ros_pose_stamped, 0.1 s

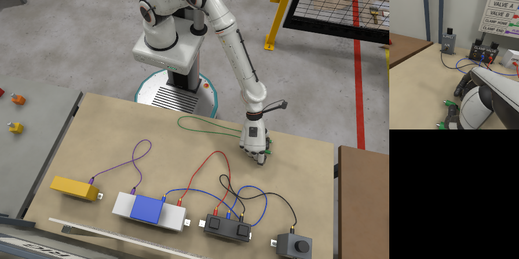R 434 648 825, -2 43 -90, 100 5 0, 13, tips 25 42 154, 24 91 156, 9 61 105, -14 57 94, -31 55 85. Base. Camera 892 495 1875, -40 -15 -90, -35 94 -1
pose: {position: {x: 0.4342, y: 0.6483, z: 0.8254}, orientation: {x: -0.674, y: -0.706, z: -0.151, w: 0.159}}
gripper: {position: 0.0131}
thumb: {thumb_x: 0.0251, thumb_y: 0.0420, thumb_z: 0.1545}
index: {index_x: 0.0244, index_y: 0.0915, index_z: 0.1563}
middle: {middle_x: 0.0090, middle_y: 0.0614, middle_z: 0.1050}
ring: {ring_x: -0.0144, ring_y: 0.0568, ring_z: 0.0937}
little: {little_x: -0.0305, little_y: 0.0550, little_z: 0.0849}
base: {forward: 0.0000, left: 0.0000, turn_left: 0.000}

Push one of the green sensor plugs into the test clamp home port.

pose: {position: {x: 0.4440, y: 0.6490, z: 0.8184}, orientation: {x: -0.674, y: -0.706, z: -0.153, w: 0.157}}
gripper: {position: 0.0129}
thumb: {thumb_x: 0.0240, thumb_y: 0.0419, thumb_z: 0.1553}
index: {index_x: 0.0244, index_y: 0.0909, index_z: 0.1561}
middle: {middle_x: 0.0091, middle_y: 0.0616, middle_z: 0.1059}
ring: {ring_x: -0.0145, ring_y: 0.0567, ring_z: 0.0936}
little: {little_x: -0.0302, little_y: 0.0551, little_z: 0.0850}
base: {forward: -0.0001, left: 0.0000, turn_left: 0.000}
